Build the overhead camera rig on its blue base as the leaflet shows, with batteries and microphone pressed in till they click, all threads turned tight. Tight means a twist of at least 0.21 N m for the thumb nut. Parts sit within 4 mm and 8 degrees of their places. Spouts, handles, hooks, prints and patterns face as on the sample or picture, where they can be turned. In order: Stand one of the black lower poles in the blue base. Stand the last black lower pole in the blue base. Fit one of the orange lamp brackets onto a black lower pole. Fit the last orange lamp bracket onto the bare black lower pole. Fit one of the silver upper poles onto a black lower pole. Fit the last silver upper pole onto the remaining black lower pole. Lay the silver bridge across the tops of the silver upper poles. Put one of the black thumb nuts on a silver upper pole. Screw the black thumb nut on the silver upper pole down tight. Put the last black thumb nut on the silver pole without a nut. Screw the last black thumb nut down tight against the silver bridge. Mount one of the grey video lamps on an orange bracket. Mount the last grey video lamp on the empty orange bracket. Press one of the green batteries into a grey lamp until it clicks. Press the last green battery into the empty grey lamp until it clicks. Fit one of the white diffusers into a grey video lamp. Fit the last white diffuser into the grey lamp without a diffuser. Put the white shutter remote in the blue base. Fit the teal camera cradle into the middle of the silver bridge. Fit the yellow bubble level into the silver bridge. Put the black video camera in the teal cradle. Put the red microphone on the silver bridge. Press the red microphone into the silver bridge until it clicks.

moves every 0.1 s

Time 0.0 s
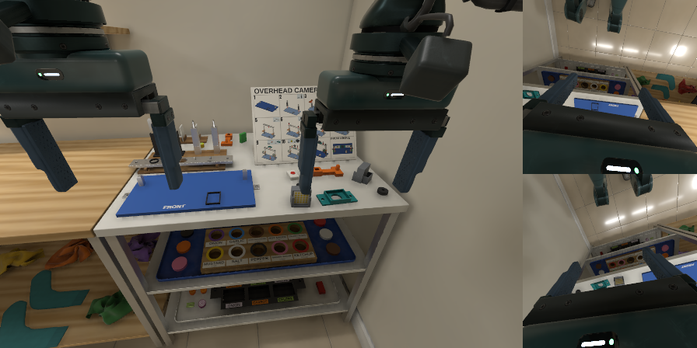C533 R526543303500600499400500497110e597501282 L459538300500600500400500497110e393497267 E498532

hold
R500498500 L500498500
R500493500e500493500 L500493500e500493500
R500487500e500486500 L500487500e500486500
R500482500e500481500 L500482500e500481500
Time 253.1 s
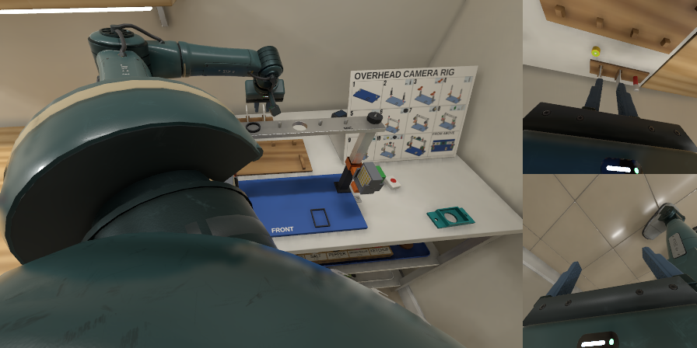C549 R564730167500600500406500535110e568601153 L500604411494587550400498491026e437540350 E560549

L502501510
L504502522
L506504534
L506508540
L504515535
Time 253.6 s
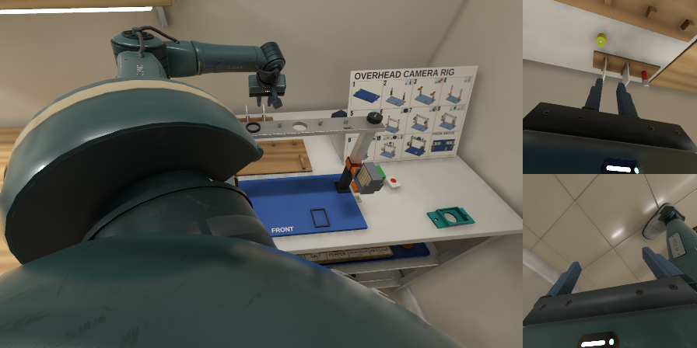C549 R564730167500600500406500535110e568601153 L502606425494587549400498491026e445543354 E560549

L501520527
L499519517
L499514510
L499508504500499500500
L500503502
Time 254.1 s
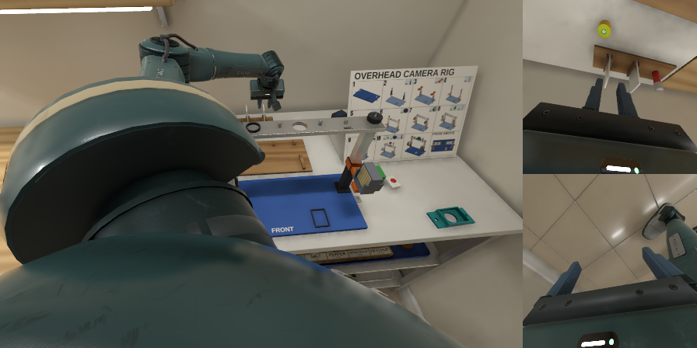C549 R564730167500600500406500535110e568601153 L502614434493587549400498490026e452546357 E560549

L500501500500500500500
hold
hold
hold
hold
L500499508501501497500
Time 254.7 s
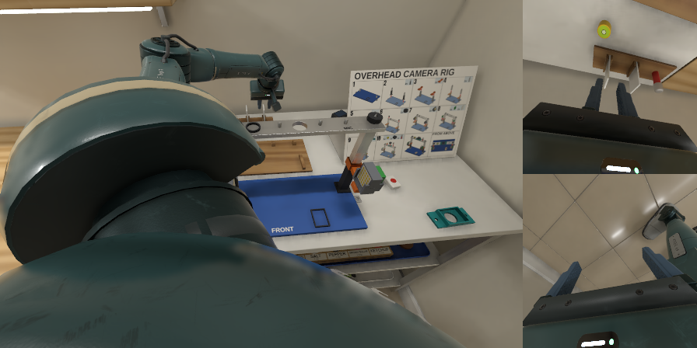C549 R564730167500600500406500535110e568601153 L502614434493587549400498491026e453546357 E560549

L499499516501502495500
L499506518500502496500
L500515516500501498500
L500518513
L500517510
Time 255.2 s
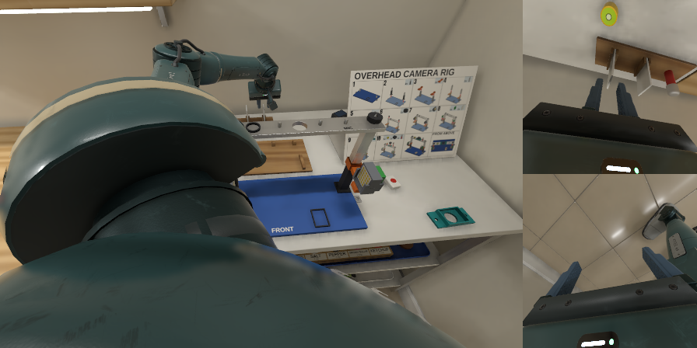C549 R564730167500600500406500535110e568601153 L502619442499587550400503493026e458549358 E560549

L500513508
L500508505
L500504502
hold
hold
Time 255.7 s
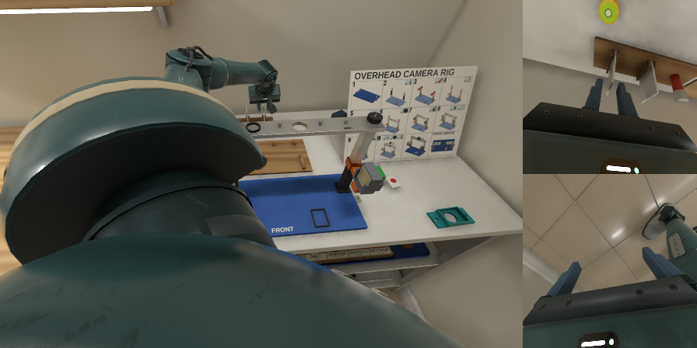C549 R564730167500600500406500535110e568601153 L502623444499586550400503493026e461551358 E560549

L500500500500500500474
hold
hold
hold
hold
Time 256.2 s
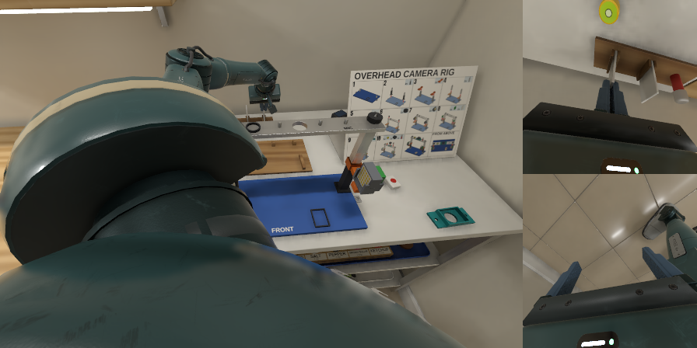C549 R564730167500600500406500535110e568601153 L502623444499586550400503493003e461551358 E560549

hold
hold
hold
L500490500
L500480500
L500475500
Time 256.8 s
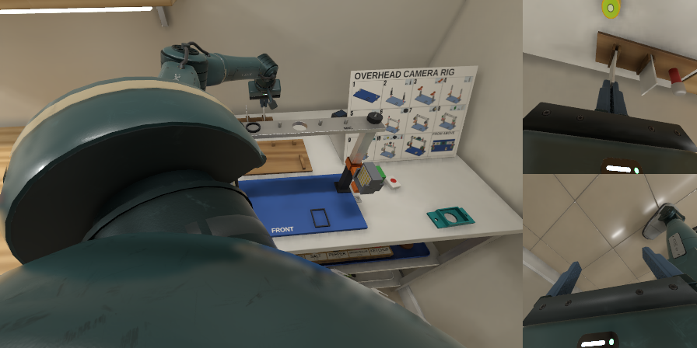C549 R564730167500600500406500535110e568601153 L502618444499586550400503493003e460549358 E560549

L500474500
L500477500
L500481500
L500489500
hold
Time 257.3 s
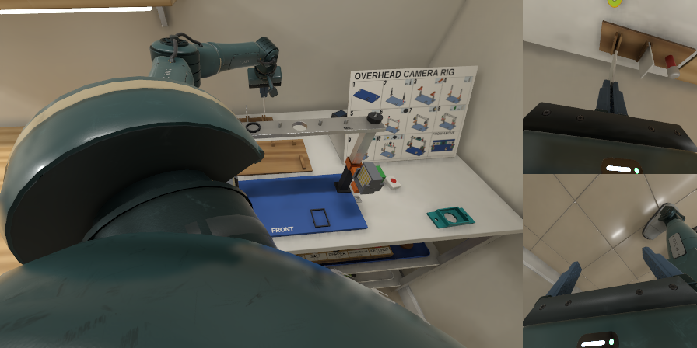C549 R564730167500600500406500535110e568601153 L502608444499586550400503493003e457546358 E560549

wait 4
L500501500
hold
hold
hold
B498498500
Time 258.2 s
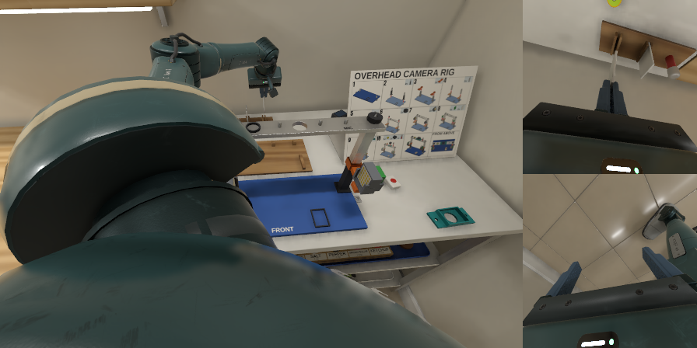C549 R564730167500600500406500535110e568601153 L502608444499586550400503493003e457546358 E560549

B493493501
L500499500 B490490502
B491491502
hold
L501502501
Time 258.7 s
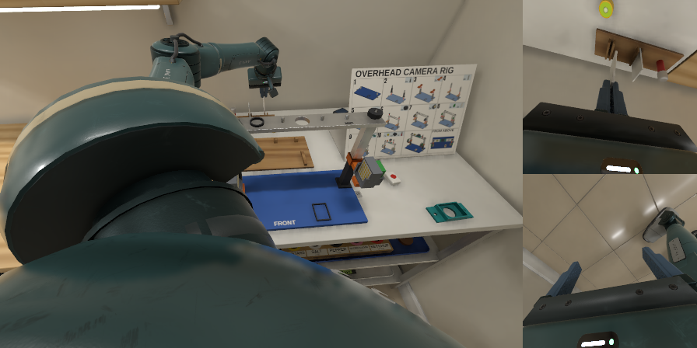C549 R564730167500600500406500535110e568601153 L502608445499586550400503493003e457546358 E560549

hold
hold
hold
hold
L504494492
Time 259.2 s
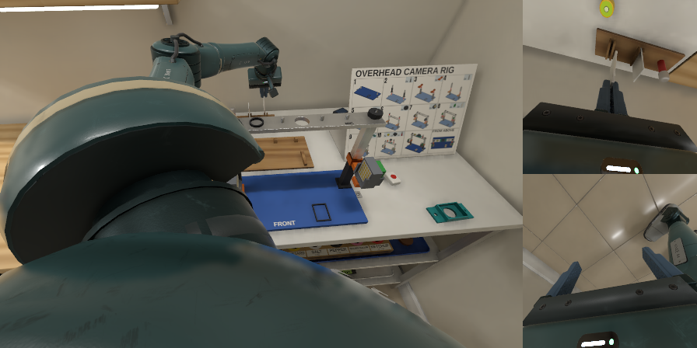C549 R564730167500600500406500535110e568601153 L502608444499586550400503493003e457546358 E560549

L508486482
L513477470
L517471461
L519468456
L520467455499499501500
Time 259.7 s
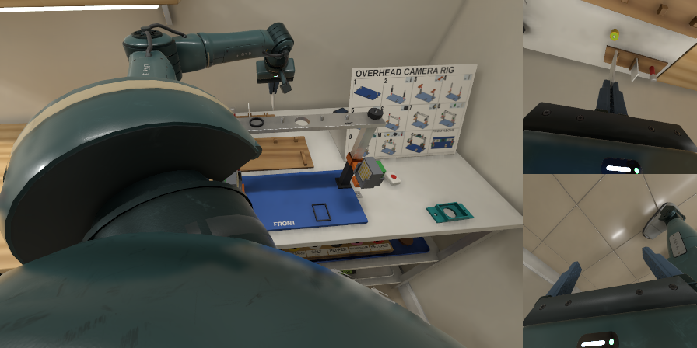C549 R564730167500600500406500535110e568601153 L511594425499586551400503493003e448542356 E560549

L520467455
L521467455
L521468454500500501500
L521469454
L522470454
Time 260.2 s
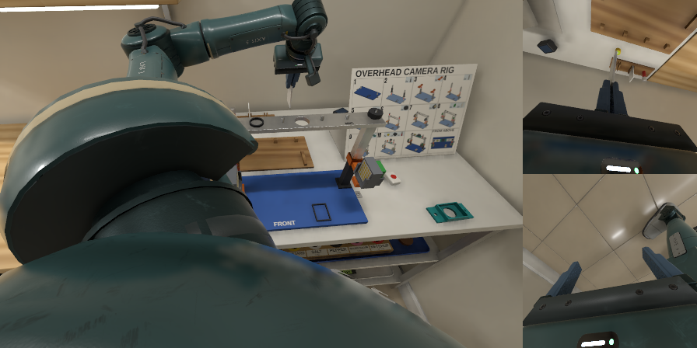C549 R564730167500600500406500535110e568601153 L521578402498586551400502492003e449541356 E560549

L523471453
L524472452499499501500e526494506
L524472452e531492507
L523474455e533492506
L522477457e531482503
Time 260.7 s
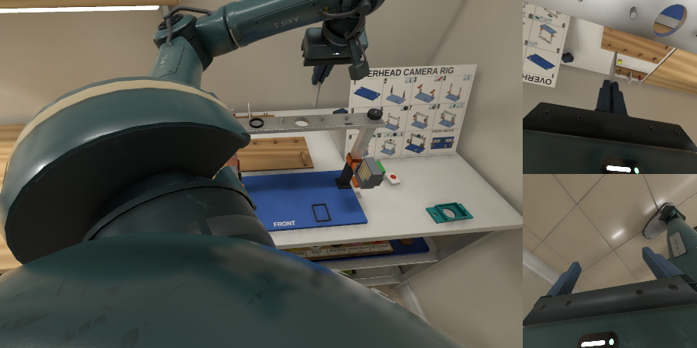C549 R564730167500600500406500535110e568602153 L534562374497586550400501491003e463538359 E560549

L523476456e529467500
L523474453499500501500e531458496
L524475452e534455491
L526479452e536460488
L529494455e537464484
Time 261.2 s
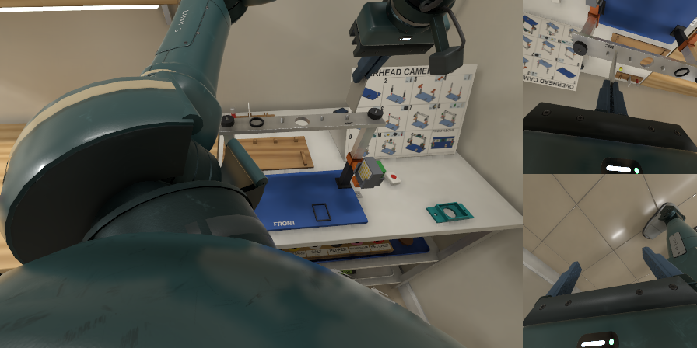C549 R564730167500600500406500535110e568601153 L547549348496587550400500491003e481516356 E560549

L533513459e537466481
L533531468e536471479
L529542478500500500500e534484482
L522544486e529501490
L514542491
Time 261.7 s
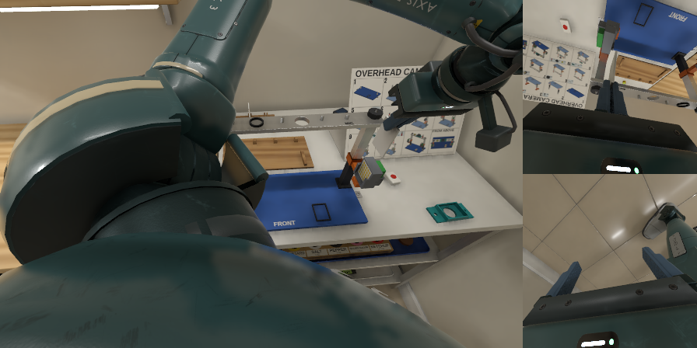C549 R564730167500600500406500535110e568601153 L562568335495586550400500490003e500505346 E560549

L507533496499500500500
L502523499
L501513500
L500505500
hold
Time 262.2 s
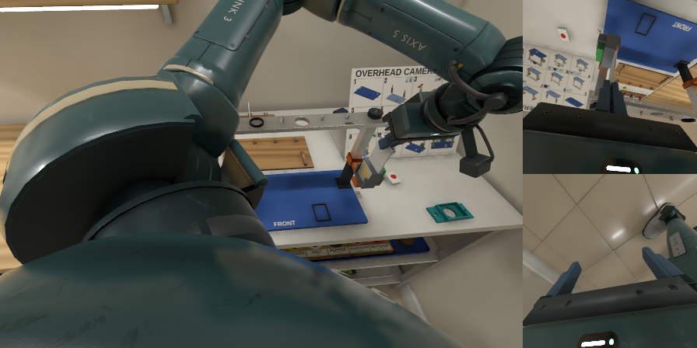C549 R564730167500600500406500535110e568601153 L563577334494587550400499490003e505510347 E560549

L500500500
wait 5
L499500500
hold
L499499500
hold
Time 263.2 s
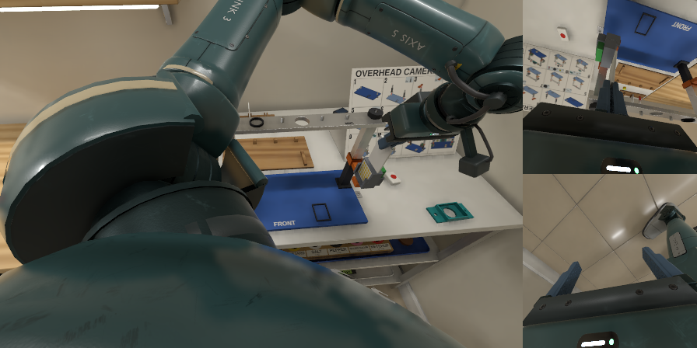C549 R564730167500600500406500535110e568601153 L563577334494587550400499490003e504510347 E560549

L500500500
L499501500501501499500
L497504500503502498500
L495507500505503497500
L496510499506503498500
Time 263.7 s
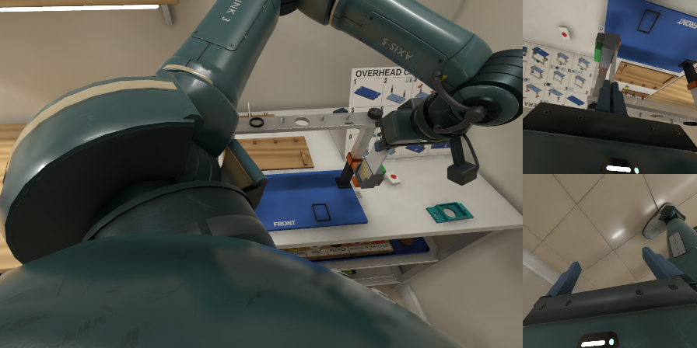C549 R564730167500600500406500535110e568601153 L561579334499584554400503494003e504510348 E560549

L498511498506502499500
L501512497505500500500
L503512498503500500500
L503510500
L501508500500500500500
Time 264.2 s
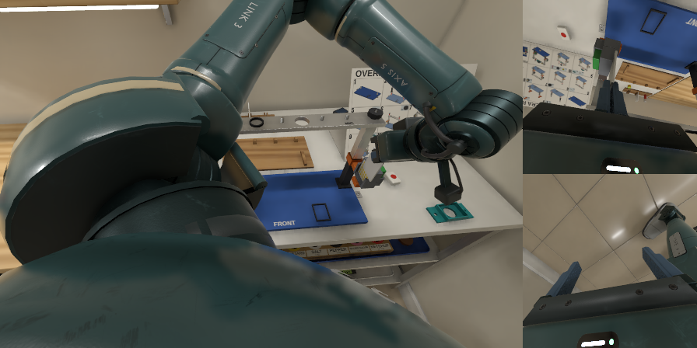C549 R564730167500600500406500535110e568601153 L562584333500580560400504495003e508512346 E560549

L500506499
L501505499498500501500
L501506501496500501500
L500507502494500501500
L500507503494500501500
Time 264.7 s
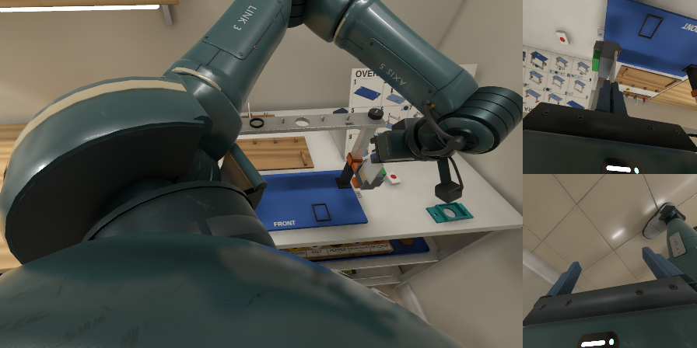C549 R564730167500600500406500535110e569601153 L562586333499584555400502495003e508514347 E560549

L500507503495500501500
hold
hold
L499499501
L499492501
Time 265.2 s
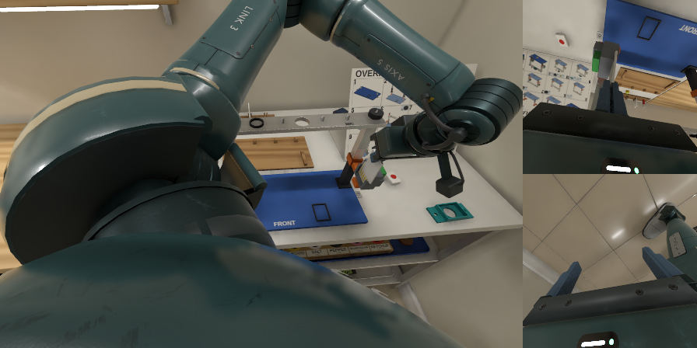C549 R564730167500600500406500535110e568601153 L562586334498585552400501494003e506514348 E560549

L499486500e495490498
L500482500
L500483500
L500487500
L500492500
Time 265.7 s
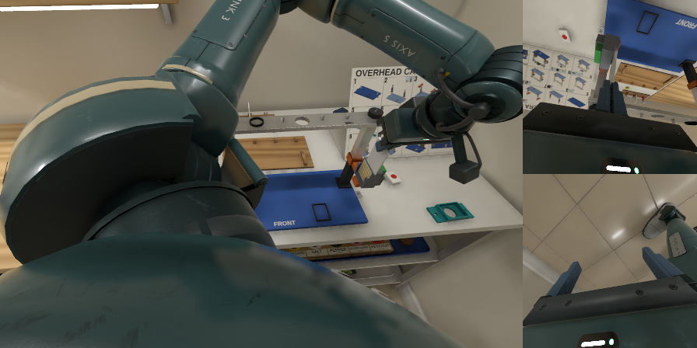C549 R564730167500600500406500535110e569601152 L562578334498585552400501494003e504510347 E560549

hold
hold
L500499500
hold
hold
hold
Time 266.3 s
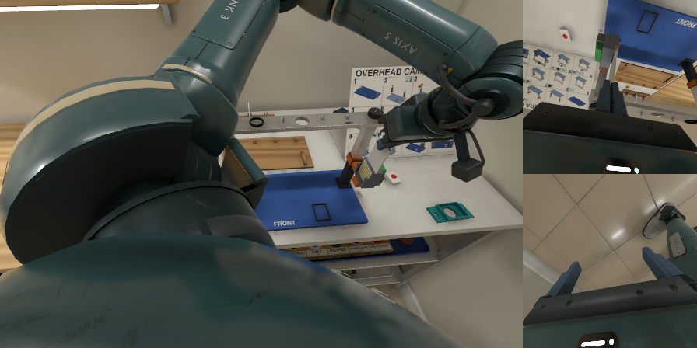C549 R564730167500600500406500535110e569601153 L562577334498585552400501494003e503509347 E560549

L498502506503501499500
L497504511505501499500
L498507507506501499500
L499511501506500500500
L502512499504500500500
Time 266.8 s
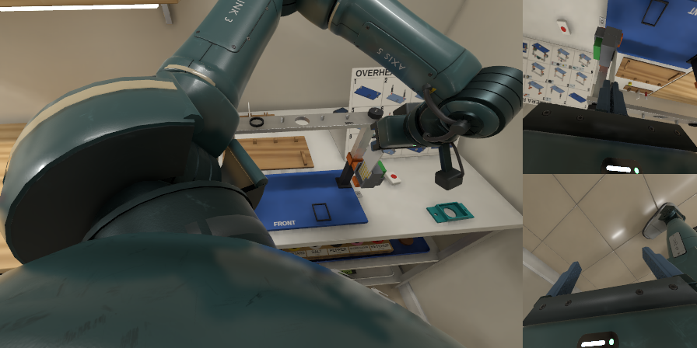C549 R564730167500600500406500535110e569601153 L561581336500580560400503496003e504510347 E560549

L503511499502500500500
L502510500
L501508500
L501506499
L501504498498500500500
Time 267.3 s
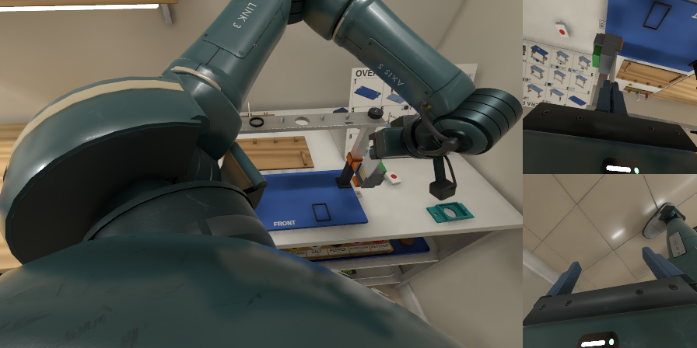C549 R564730167500600500406500535110e569601153 L562585336500580560400503496003e507513347 E560549

L500503500496500501500
L500503502495500501500
L500503503495500500500
L500502502496500500500
L500501501497500500500
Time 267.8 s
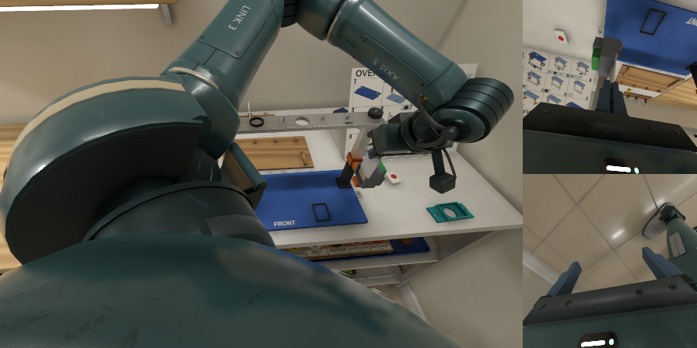C549 R564730167500600500406500535110e569601153 L562586337499584554400501496003e505514349 E560549

hold
hold
hold
L500505501500500501500
L501510501
L502512502499500500500
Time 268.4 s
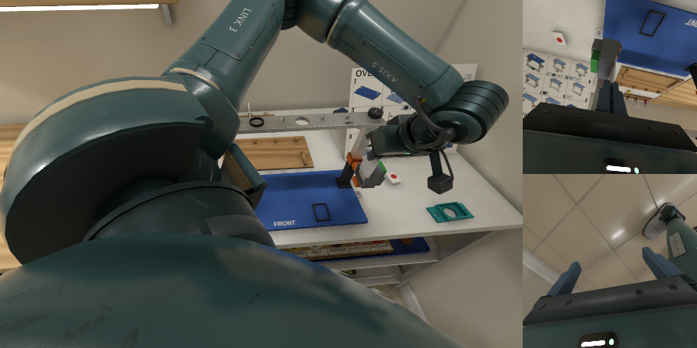C549 R564730167500600500406500535110e569601153 L562589337498585553400500495003e505515349 E560549

L501511501
L501509501499500500500
L501506500
L501503500
hold
